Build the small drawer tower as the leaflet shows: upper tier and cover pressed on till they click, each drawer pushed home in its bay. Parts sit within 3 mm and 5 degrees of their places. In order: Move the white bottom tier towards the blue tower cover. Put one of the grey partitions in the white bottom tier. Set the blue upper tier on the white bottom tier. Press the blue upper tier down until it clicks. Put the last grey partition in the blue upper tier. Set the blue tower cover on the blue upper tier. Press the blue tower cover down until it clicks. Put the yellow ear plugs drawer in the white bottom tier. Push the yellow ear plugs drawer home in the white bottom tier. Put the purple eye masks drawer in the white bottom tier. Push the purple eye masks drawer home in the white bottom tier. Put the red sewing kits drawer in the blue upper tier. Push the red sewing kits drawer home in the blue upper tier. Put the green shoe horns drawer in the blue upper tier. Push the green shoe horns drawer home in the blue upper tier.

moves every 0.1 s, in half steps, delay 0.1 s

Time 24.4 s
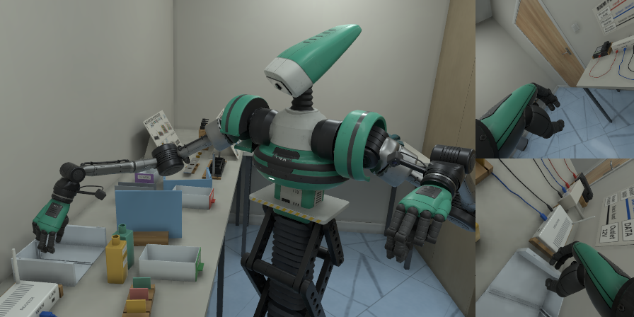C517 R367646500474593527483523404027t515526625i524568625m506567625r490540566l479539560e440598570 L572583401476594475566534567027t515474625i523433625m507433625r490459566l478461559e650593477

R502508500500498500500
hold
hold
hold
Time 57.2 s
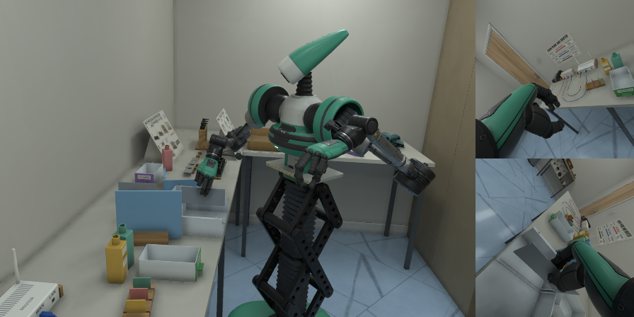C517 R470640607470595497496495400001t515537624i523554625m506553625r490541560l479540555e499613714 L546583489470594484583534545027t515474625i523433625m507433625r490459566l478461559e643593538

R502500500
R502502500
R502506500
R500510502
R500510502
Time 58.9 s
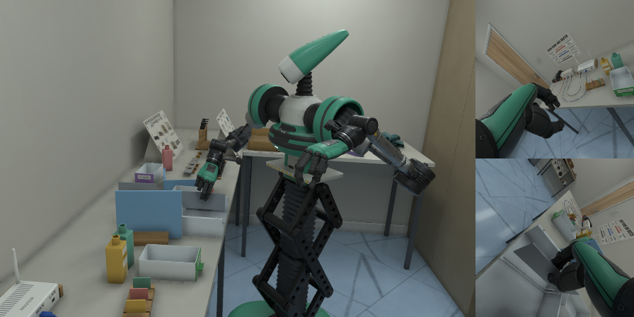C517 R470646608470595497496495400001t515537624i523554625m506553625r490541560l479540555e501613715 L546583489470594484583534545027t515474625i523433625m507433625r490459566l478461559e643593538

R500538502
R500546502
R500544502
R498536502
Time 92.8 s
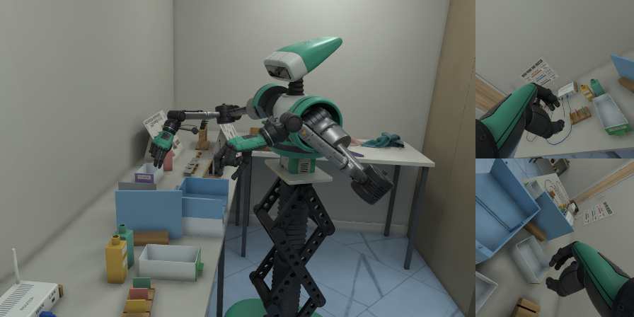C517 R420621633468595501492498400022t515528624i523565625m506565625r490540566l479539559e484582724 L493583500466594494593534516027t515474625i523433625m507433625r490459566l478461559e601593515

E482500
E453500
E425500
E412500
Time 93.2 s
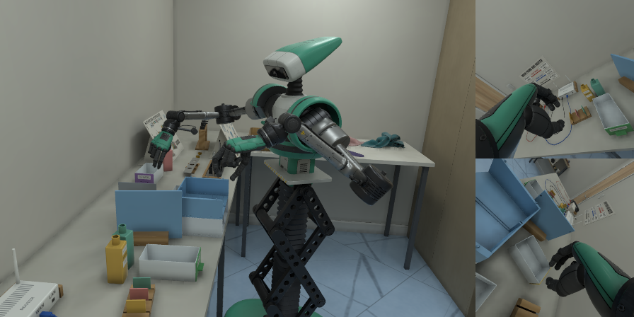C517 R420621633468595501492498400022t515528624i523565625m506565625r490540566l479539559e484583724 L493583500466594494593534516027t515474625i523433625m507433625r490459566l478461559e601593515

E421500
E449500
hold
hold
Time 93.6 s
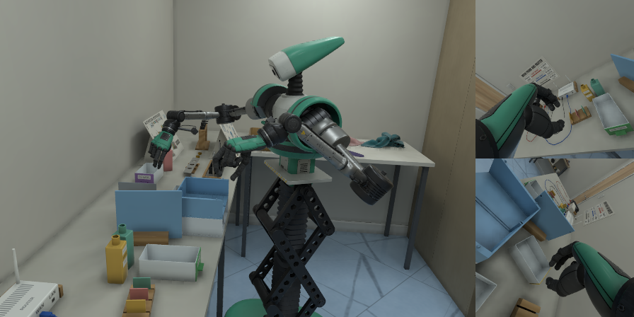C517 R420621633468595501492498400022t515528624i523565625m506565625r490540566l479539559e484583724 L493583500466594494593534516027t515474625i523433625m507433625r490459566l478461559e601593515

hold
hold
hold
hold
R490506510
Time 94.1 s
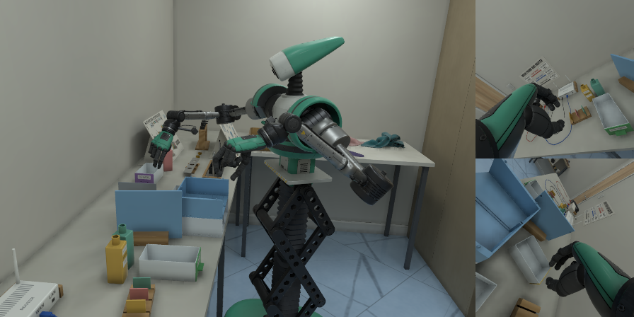C517 R420621633468595501492498400022t515528624i523565625m506565625r490540566l479539559e484583724 L493583500466594494593534516027t515474625i523433625m507433625r490459566l478461559e601593516

R478516520
R463530537
R449540551
R439546559
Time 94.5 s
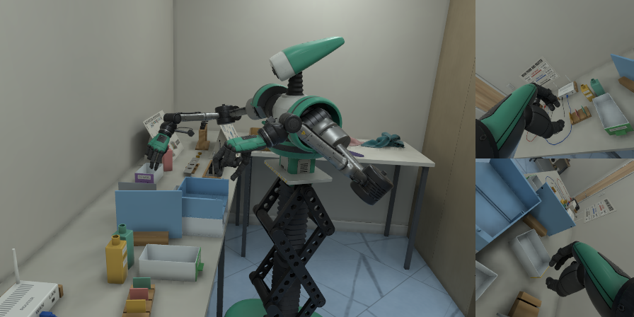C517 R412627640468595501492498400022t515528624i523565625m506565625r490540566l479539559e485584724 L493583500466594494593534516027t515474625i523433625m507433625r490459566l478461559e601593516

R437548561
R437550561
R435548561500498500500
R439546559498494498500
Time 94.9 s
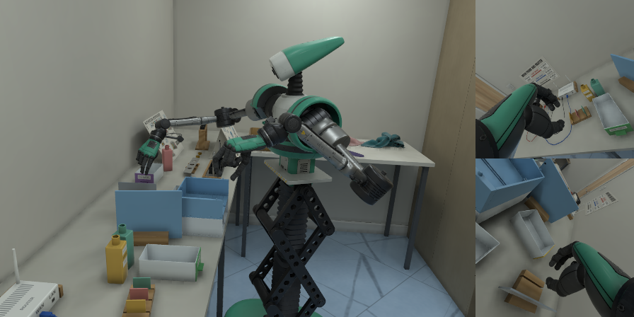C517 R398637654469595500493498400022t515528624i523565625m506565625r490540566l479539559e483587720 L493583500466594494593534516027t515474625i523433625m507433625r490459566l478461559e601593516

R445542555496494498500
R459532541498494500500
R472522526498496500500
R486512514
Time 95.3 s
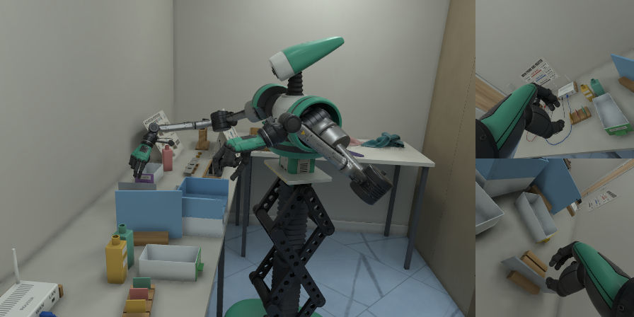C517 R388645663471596496498495400022t515528624i523565625m506565625r490540566l479539559e479590712 L493583500466594494593534516027t515474625i523433625m507433625r490459566l478461559e601593516

hold
hold
R496508502
R494522504502498500500
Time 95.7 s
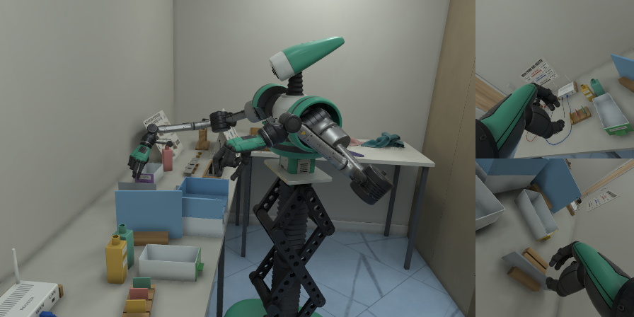C517 R387646663470595496498495400022t515528624i523565625m506565625r490540566l479539559e479590711 L493583500466594494593534516027t515474625i523433625m507433625r490459566l478461559e601593516

R494536506
R494548504
R496552504
R500546502
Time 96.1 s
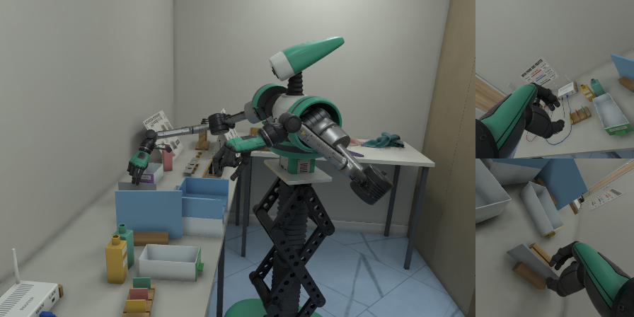C517 R386655664471596496498495400022t515528624i523565625m506565625r490540566l479539559e477593705 L493583500466594494593534516027t515474625i523433625m507433625r490459566l478461559e601593516

R500532500
R500518500
R500508500
hold
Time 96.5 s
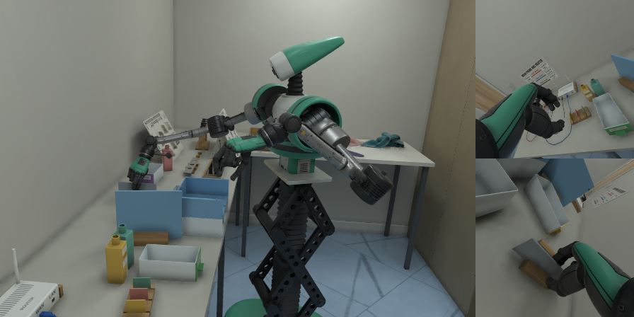C517 R386660664470595496498495400022t515528624i523565625m506565625r490540566l479539559e477594703 L493583500466594494593534516027t515474625i523433625m507433625r490459566l478461559e601593515

hold
Rt500502500i500497500m500498500
Rt500505500i500495500m500496500
Ri500495500m500496500
Rt500504500i500494500m500496500
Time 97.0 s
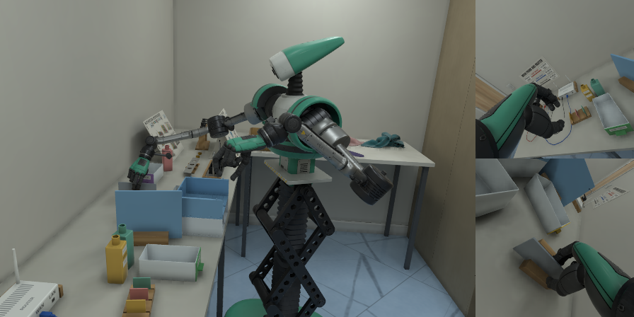C517 R386660664470595496498495400014t515532624i523561626m506562625r490540566l479539559e477594703 L493583500466594494593534516027t515474625i523433625m507433625r490459566l478461559e601593516

Rt500504500i500494500m500496500
Rt500504500i500494500m500496500
Rt500504500i500499499m500495500
Rt500504500m500495500
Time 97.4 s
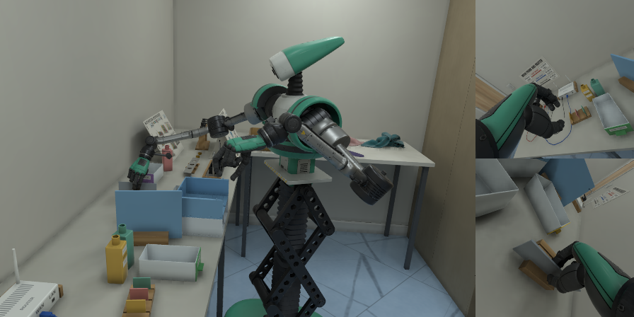C517 R386660664470595496498495400004t515537624i524555626m506557625r490540566l479539559e477594703 L493583500466594494593534516027t515474625i523433625m507433625r490459566l478461559e601593516

Rt500504500m500495500
Rt500505500m501500500
Rt500503499i500499500m500499499
Rt500507497i499497499m500496497r500500498l500500498
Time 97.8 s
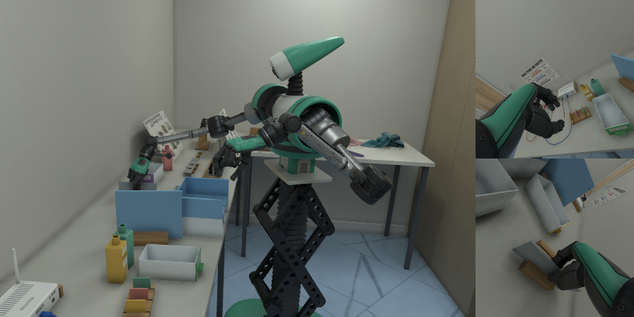C517 R386660664470595496498495400002t515539625i524557625m507556626r490540566l479539559e477594703 L493583500466594494593534516027t515474625i523433625m507433625r490459566l478461559e601593516

Rt501510495i499494498m499493496r500500497
Rt501510496i499495498r500500497l501500497
Rm499494498r500500497
Rr500500497l501501498
Rr500500497l500500498
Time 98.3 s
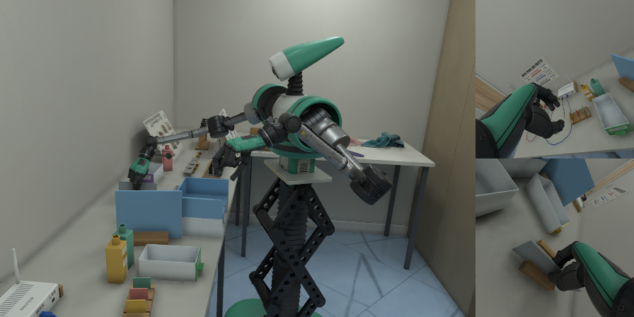C517 R386660664470595496498495400000t515540624i523555624m506555625r490540562l479539556e477594703 L493583500466594494593534516027t515474625i523433625m507433625r490459566l478461559e601593516

hold
Rr500500497l500500498
R500498500
R500492500
R500484500r500501498l500501498
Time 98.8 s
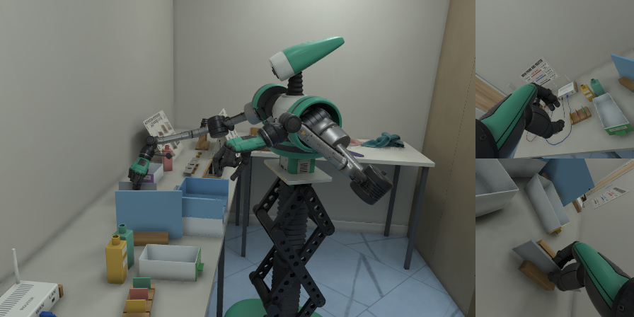C517 R386660664470595496498495400000t515540624i523555624m506554625r490540558l479540553e477594703 L493583500466594494593534516027t515474625i523433625m507433625r490459566l478461559e601593516

R500468500
R500450500e500480528
R500430500m500494497r499502499l500501499e503472536
R504416496498500500500
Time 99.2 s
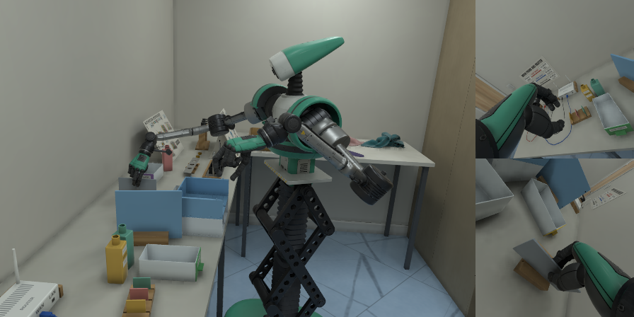C517 R386650664470595496498496400000t515540624i523555625m506554625r490541556l478541551e478590709 L493583500466594494593534516027t515474625i523433625m507433625r490459566l478461559e601593516

R512410490
R522406484
R538412473
R549420463500502498500
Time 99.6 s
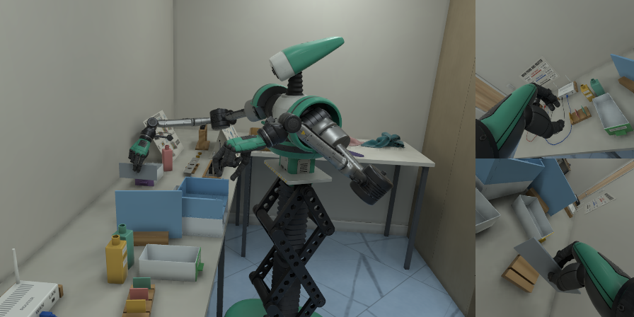C517 R390632661470595496498495400000t515540624i523555625m506554625r490542556l478542551e481585718 L493583500466594494593534516027t515474625i523433625m507433625r490459566l478461559e601593515

R561432457
R571444451e521476540
R577456447498500498500
R579462445
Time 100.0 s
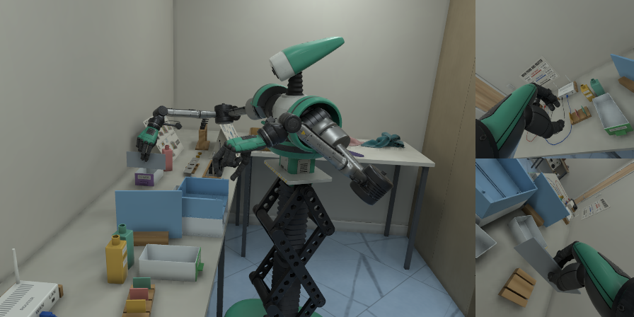C517 R404619652470595497497496400000t515540624i523555625m506554625r490542556l478542551e485580726 L493583500466594494593534516027t515474625i523433625m507433625r490459566l478461559e601593515

R583470443498502498500
R585478443
R585484441
R585486441500500498500
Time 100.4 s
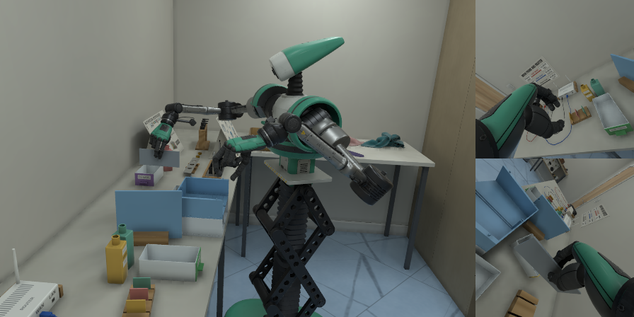C517 R422613639471596497496495400000t515540624i523555625m506554625r490542556l478542551e488579730 L493583500466594494593534516027t515474625i523433625m507433625r490459566l478461559e600593515

R581490443
R575492449500502498500
R557496461
R540496473498500498500
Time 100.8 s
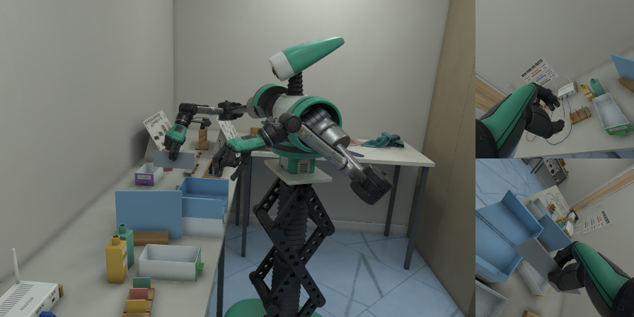C517 R439611628471596497494496400000t515540624i523555625m506554625r490542556l478542551e487580728 L493583500466594494593534516027t515474625i523433625m507433625r490459566l478461559e600593515

R520498488
hold
Rt500509497r500501500
hold
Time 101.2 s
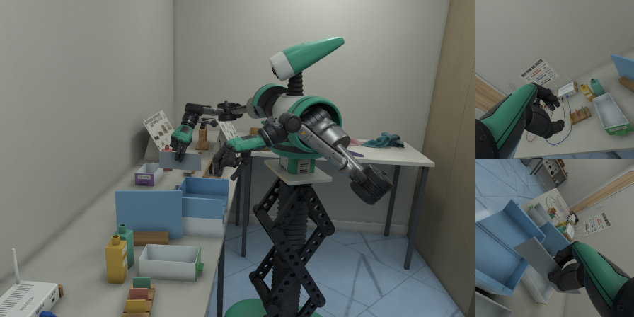C517 R443611625472596497495495400000t515540624i523555625m506554625r490542556l478542551e487580728 L493583500466594494593534516027t515474625i523433625m507433625r490459566l478461559e601593515

R500500500
hold
R506502496t500507498i500497500m500496498
R516504488500498500500t499506498i500498499m500497498
R532508477t499505499i500498500l500500501
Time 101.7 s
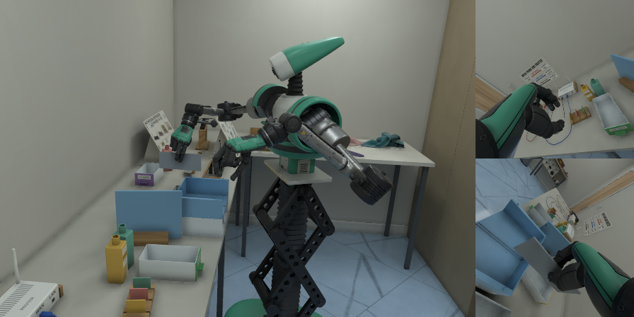C517 R444612625472596497495495400000t515539624i524555625m506554625r490543556l478542551e487580728 L493583500466594494593534516027t515474625i523433625m507433625r490459566l478461559e601593515

R549514465502496498500t499504499i500499500m500497499r500500501
R563516457502494498500l501499502e486510476
R569516453502494500500t500503499m500497499r500499502
R569518453502494500500
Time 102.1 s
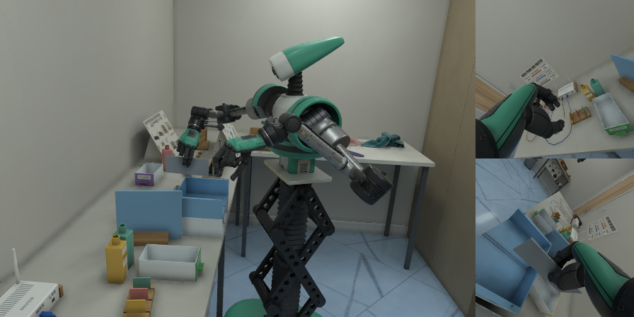C517 R455615617473596497498496400001t515539624i524556625m507554625r490543557l478541552e484583723 L493583500466594494593534516027t515474625i523433625m507433625r490459566l478461559e601593516

R563522457502494498500r500499502l500500501
R549518465502494498500m499498499l500500501
R534514477
R518510488l501500501
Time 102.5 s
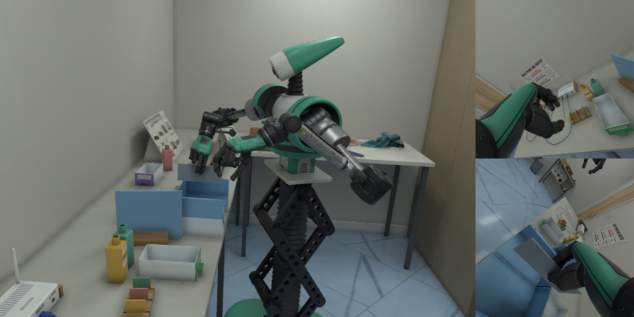C517 R467619608474596497502498400001t515539624i524556625m506554625r490542559l478541554e481588717 L493583500466594494593534516027t515474625i523433625m507433625r490459566l478461559e601593516

R508504496
Rr500500501
hold
hold
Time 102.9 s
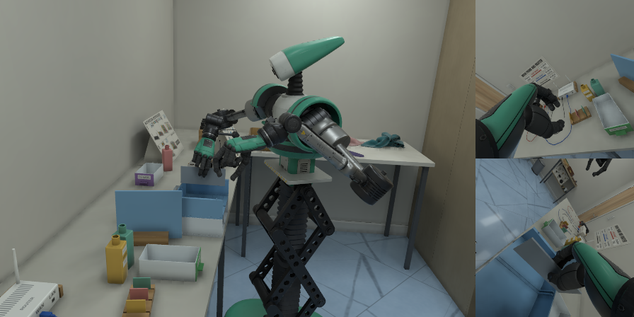C517 R468620607474596497502498400001t515539624i524556625m506554625r490542560l479541554e481588716 L493583500466594494593534516027t515474625i523433625m507433625r490459566l478461559e601593516

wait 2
R500502502
R500504502500500498500
R502508504498500496500
R502510504498500496500
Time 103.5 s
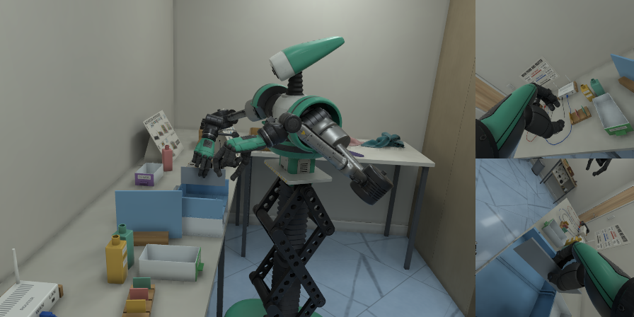C517 R469621608475597496502497400001t515539624i524556625m506554625r490542560l479541554e482588717 L493583500466594494593534516027t515474625i523433625m507433625r490459566l478461559e601593516

R502508504
R500504502500500498500
hold
R500500500
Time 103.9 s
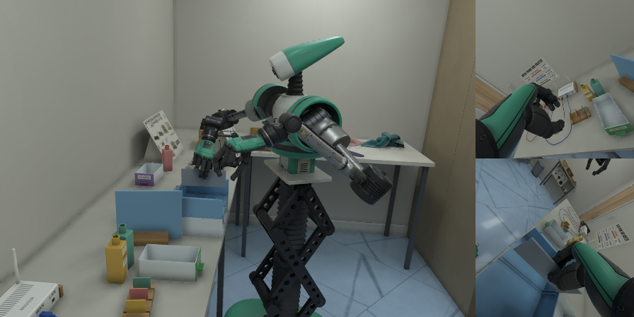C517 R469622608477597496502496400001t515539624i524556625m506554625r490542560l479541554e482589718 L493583500466594494593534516027t515474625i523433625m507433625r490459566l478461559e601593516

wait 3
R500502500
R500506500
R502508500
R502510502
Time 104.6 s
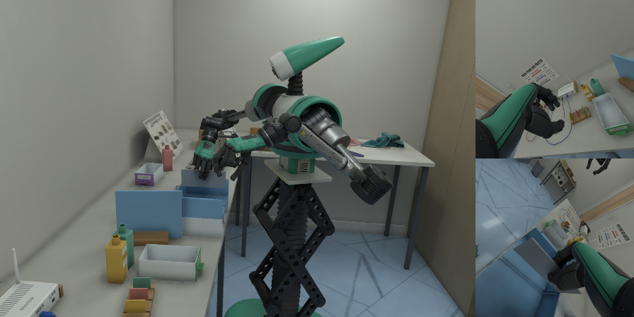C517 R469624608477597496502496400001t515539624i524556625m506554625r490542560l479541554e483589718 L493583500466594494593534516027t515474625i523433625m507433625r490459566l478461559e601593516

R500510504
R500506504
R502504504
R502504504
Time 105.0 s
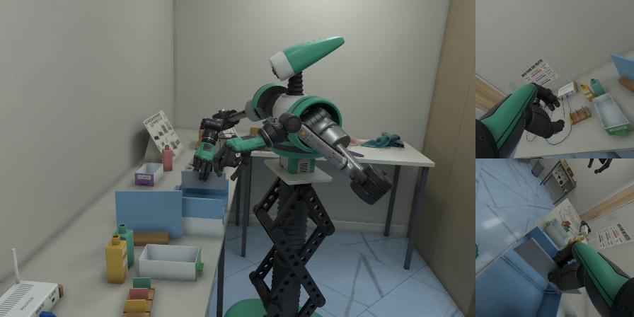C517 R469625609477597496502496400001t515539624i524556625m506554625r490542560l479541554e483590719 L493583500466594494593534516027t515474625i523433625m507433625r490459566l478461559e601593516

R500508502
R500510500
R500510498
R500508498
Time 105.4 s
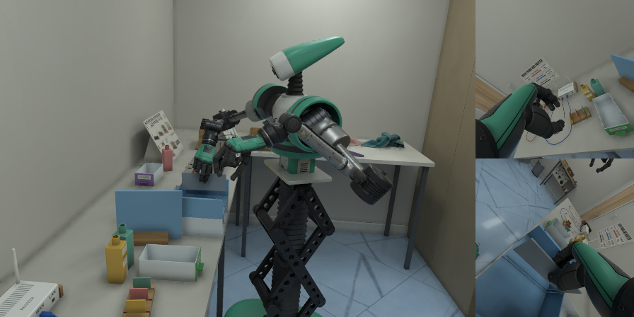C517 R469627609477597496502496400001t515539624i524556625m506554625r490542560l479541554e484590719 L493583500466594494593534516027t515474625i523433625m507433625r490459566l478461559e601593516

R500504498
hold
hold
hold
R500510500
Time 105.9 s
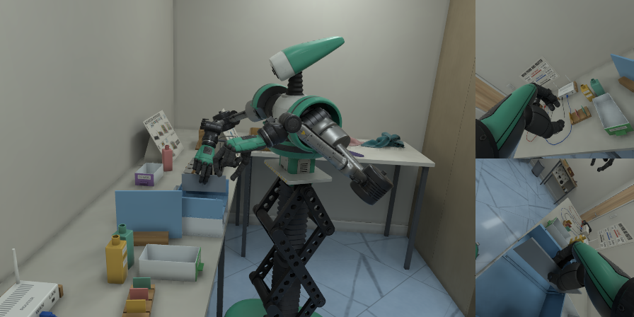C517 R469628609477597496502496400001t515539624i524556625m506554625r490542560l479541554e484591718 L493583500466594494593534516027t515474625i523433625m507433625r490459566l478461559e601593516

R500522500
R500536502
R498546502
R498544502
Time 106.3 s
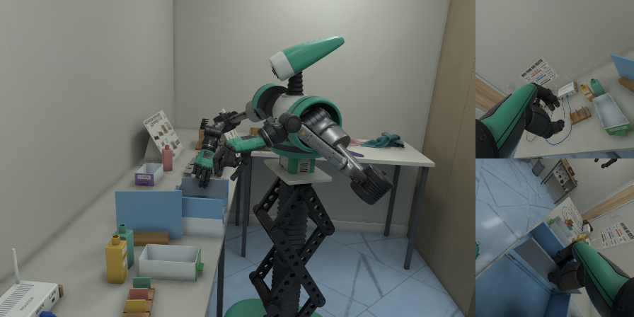C517 R469635609477597496502496400001t515539624i524556625m506554625r490542560l479541554e486593719 L493583500466594494593534516027t515474625i523433625m507433625r490459566l478461559e601593516

R496534500
R496524500t500503499i499498499m500499499
R498518500
R500512500
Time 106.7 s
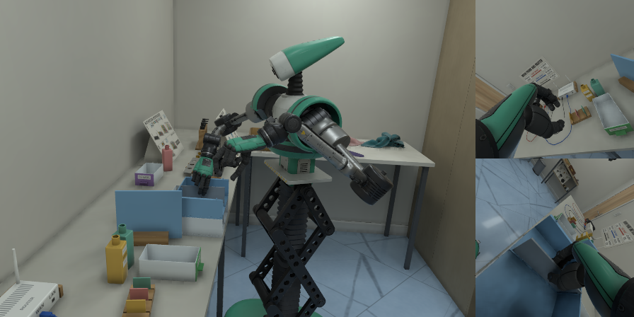C517 R468641609477597496502496400001t515539624i523555625m506555625r490542560l479541554e487595719 L493583500466594494593534516027t515474625i523433625m507433625r490459566l478461559e601593516

R500510500
R500510500
hold
R500506502
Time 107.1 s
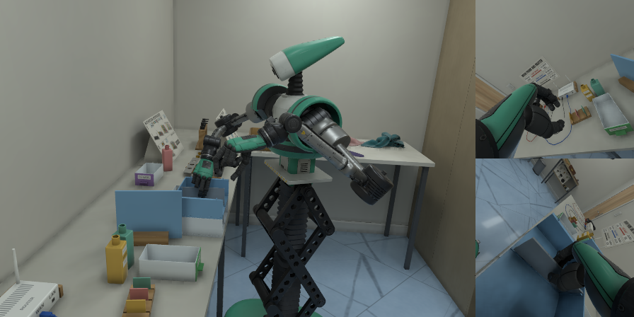C517 R468642609477597496502496400001t515539624i523555625m506554625r490542560l479541554e487596719 L493583500466594494593534516027t515474625i523433625m507433625r490459566l478461559e601593516

hold
hold
hold
R498498500
R498496500
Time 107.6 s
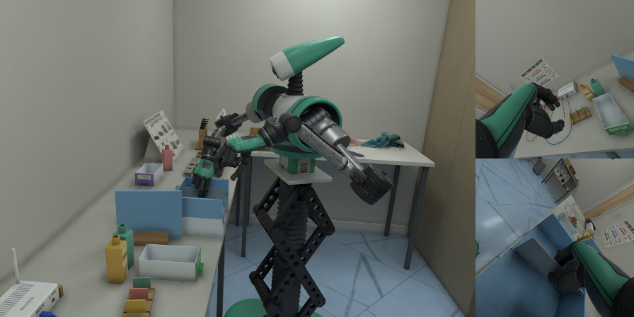C517 R468642609477597496502496400001t515539624i523555625m506554625r490542560l479541554e487596719 L493583500466594494593534516027t515474625i523433625m507433625r490459566l478461559e601593516

R498492500
R498490500
R498496500
R500504498
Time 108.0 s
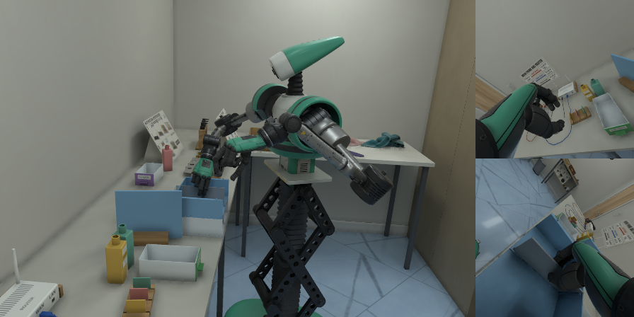C517 R468642609477597496502496400001t515539624i523555625m506555625r490542560l479541554e487595719 L493583500466594494593534516027t515474625i523433625m507433625r490459566l478461559e601593516

R500508498
R500510500
R500510502
R500506502
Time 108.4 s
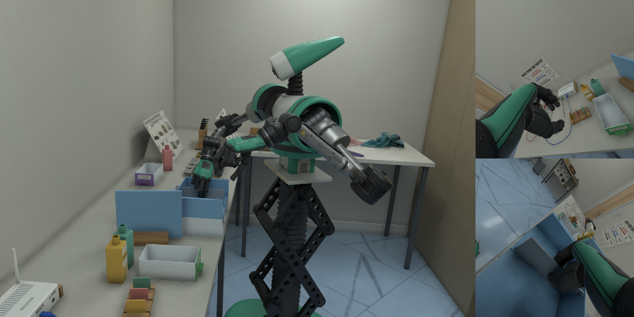C517 R468643608477597496502496400001t515539624i523555625m506554625r490542560l479541554e487596718 L493583500466594494593534516027t515474625i523433625m507433625r490459566l478461559e601593516

hold
hold
hold
Rt500501500i500499500m500499500 L494500504500506498500t500503499i500497500m500497500
Rt499500500i500499500m500499500 L488500510498512496500
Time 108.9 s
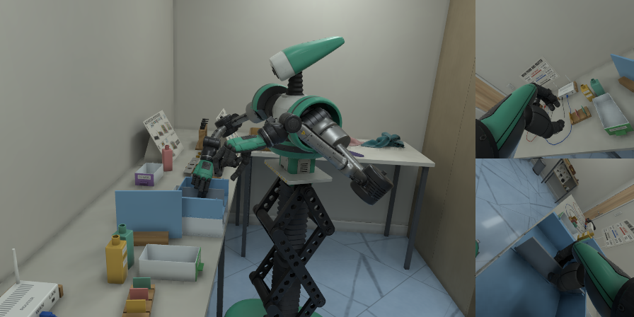C517 R468643608477597496502496400002t515538624i523556625m506554625r490542560l479541554e487596718 L492583501467594495593533513029t515475624i523431625m507431625r490459566l478461559e600593515

Rt500499500i500501500m500501500 L482502518496520494500t500502500
R500500500t500498500i500502500m500502500 L474504526496526494500
Rt500498500i500503500m500503500 L471504531496532492500
R500496500t500497500i500503500m500503500 L469504533494534492500
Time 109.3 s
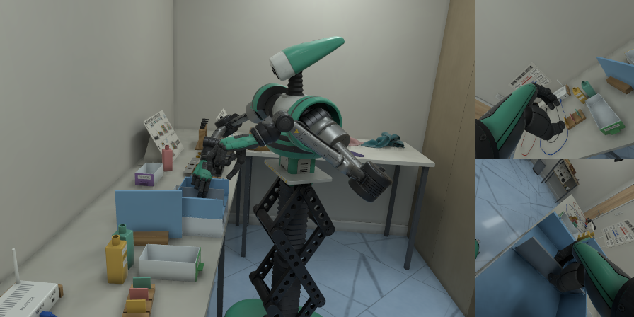C517 R468644608477597496502496400006t514536624i523558625m506557625r490542560l479541554e487596718 L487584507472596498596528492032t515477625i523430625m507430625r490459566l478461559e597588511

R500486500t500493500i500506500m500507500r500500502l500500502 L469504533494534492500
R500472502m500507500r500498503 L469504533494534492500
R498454506i500504500r500498503 L471504531494532494500
R494438514498504498500r500499503l500500502e492468516 L474504528494528494500
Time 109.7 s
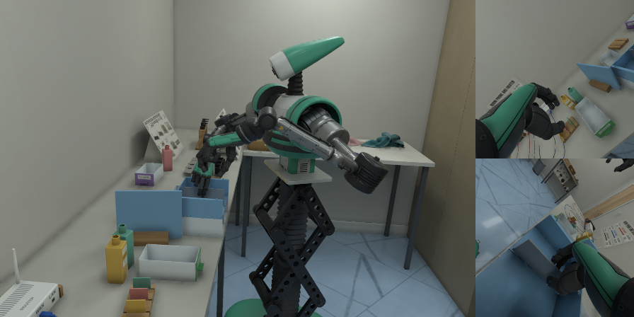C517 R467636609477597496502496400019t514530624i523564625m506564625r490540564l479541556e486594719 L481586514477597499592522468032t515476625i523430625m507430625r490459566l478461559e590579505

R483430532496510496500 L482502520496522496500
R471432551494514496500 L490500512498514498500
R463438567492518494500r500500501l500499501 L496500506
R459442577490520494500
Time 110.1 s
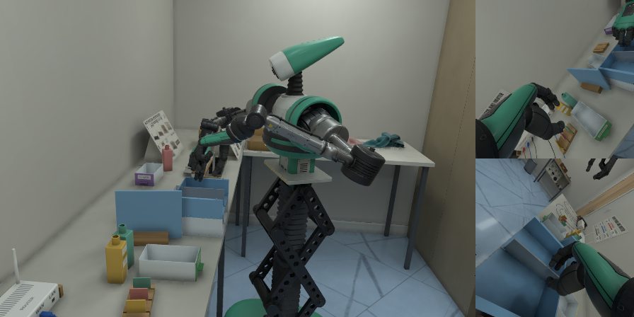C517 R462624619479598494492492401019t515530624i523564625m506564625r490540565l478540558e490584729 L479586516478598500589520459032t515476625i523430625m507430625r490459566l478461559e588574503

R457446581488522494500
R455446581488522494500l500499501 L500498500
R455446579488522494500
R455446579490522496500l501500501
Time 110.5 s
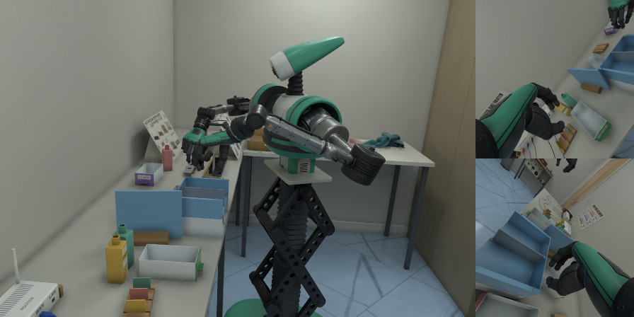C517 R452611638482597487473482405019t515530624i523564625m506564625r490540566l478539559e502571742 L479586516478598500589520460032t515476625i523430625m507430625r490459566l478461559e588574503

R455448581490522496500 L500500500
R455448581488522496500
R457446581488524496500
R457446581488524498500
